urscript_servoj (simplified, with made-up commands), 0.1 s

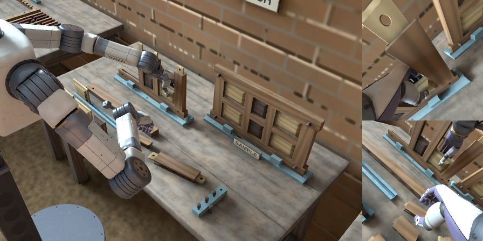R joints 19 46 -56 118 17 -58 53, 434 -132 55, -3 12 -99, 97 25 0, 37, tips 15 21 124, 21 72 125, 4 72 125, -13 73 122, -27 75 109. L joints 69 -1 -91 55 39 -58 65, 669 -81 107, 0 0 -100, -99 11 0, 12, tips 15 -33 124, 21 -61 125, 4 -60 125, -13 -58 121, -27 -58 109. Torso joints 740. Base. Camera -209 -1052 1098, 52 54 -66, 72 -69 1
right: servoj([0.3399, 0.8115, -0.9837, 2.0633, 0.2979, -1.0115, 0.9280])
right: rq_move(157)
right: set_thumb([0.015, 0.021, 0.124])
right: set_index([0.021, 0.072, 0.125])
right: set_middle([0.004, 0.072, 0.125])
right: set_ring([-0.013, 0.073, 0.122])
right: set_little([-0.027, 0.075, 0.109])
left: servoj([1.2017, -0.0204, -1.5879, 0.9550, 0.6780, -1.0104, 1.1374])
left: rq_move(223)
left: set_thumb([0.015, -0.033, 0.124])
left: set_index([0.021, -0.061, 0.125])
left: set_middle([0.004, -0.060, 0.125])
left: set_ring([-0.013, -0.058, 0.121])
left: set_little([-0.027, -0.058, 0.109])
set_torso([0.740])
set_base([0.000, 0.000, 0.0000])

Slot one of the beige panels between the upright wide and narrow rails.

right: servoj([0.3270, 0.8018, -0.9884, 2.0354, 0.2810, -0.9861, 0.9269])
right: set_thumb([0.015, 0.020, 0.124])
left: rq_move(218)
left: set_thumb([0.015, -0.031, 0.124])
left: set_index([0.021, -0.063, 0.125])
left: set_middle([0.004, -0.062, 0.125])
left: set_ring([-0.013, -0.060, 0.121])
left: set_little([-0.027, -0.060, 0.109])
